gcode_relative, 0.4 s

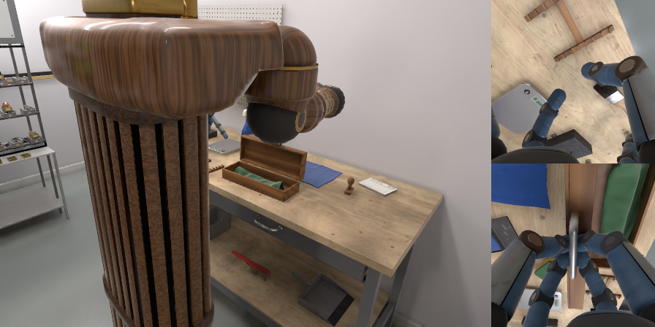R 689 288 210, 5 0 -100, -81 59 -4, 1, tips 0 -11 177, 10 0 176, -1 10 176, -10 0 176. L 530 644 173, -1 0 -100, -96 -29 0, 38, tips 0 29 179, 146 0 158, 0 -29 179, -145 0 159. Base. Camera -436 -684 724, 64 66 -40, 73 -69 3

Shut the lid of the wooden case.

T1 G91 G1 X-68.4 Y-10.8 Z-6.2 A1.4 B-7.6 C-0.1 S0.0
T1 M100 (thumb) 0.0 -1.8 1.2
T1 M100 (index) 1.9 -0.4 1.7
T1 M100 (middle) 0.3 2.4 1.2
T1 M100 (ring) -2.6 0.4 1.4
T2 G91 G1 X-0.2 Y-0.2 Z0.7 A0.0 B0.0 C0.0 S37.9
